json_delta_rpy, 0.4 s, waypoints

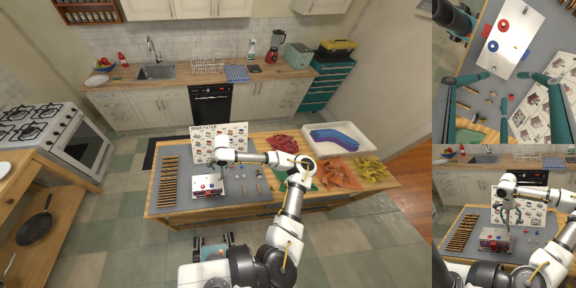R 498 -87 168, 2 0 -100, 100 -1 2, 75, tips 0 -45 199, 36 21 199, -39 22 200. Base. Camera 88 -15 1001, 60 -7 -80, -11 -99 0

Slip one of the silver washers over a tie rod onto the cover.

{"arm": {"position": {"x": 8.1, "y": -58.3, "z": -29.1}, "rotation": {"roll": -0.1, "pitch": 0.3, "yaw": 0.1}, "grip": 0.22, "thumb": {"thumb_x": 0.0, "thumb_y": 19.9, "thumb_z": 0.0}, "index": {"index_x": -16.2, "index_y": -9.6, "index_z": 0.1}, "middle": {"middle_x": 17.2, "middle_y": -9.6, "middle_z": 0.1}}}
